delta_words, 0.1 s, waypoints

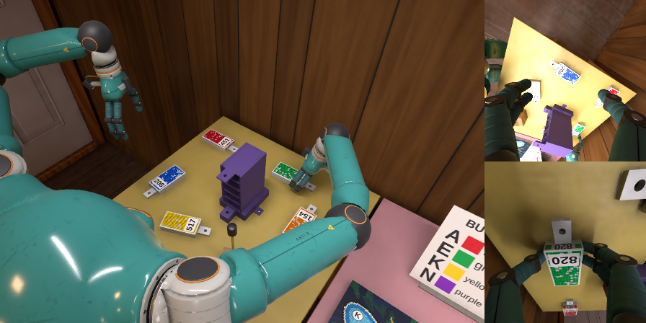R 189 811 700, -25 95 18, -59 0 -81, 50, tips 0 -36 145, 12 31 147, -12 31 146. L -309 574 710, 9 100 -2, 19 0 98, 102, tips 0 60 146, 12 -59 147, -12 -59 147. Base. Camera 832, 0 72 69, 100 0 0

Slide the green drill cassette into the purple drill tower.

R right 3 up 22 near 2 tipright 1 close 15t500529491i500477494m500479494 L right 1 near 1 tipright 1 open 1t500500500i500500500m500500500 B500500500
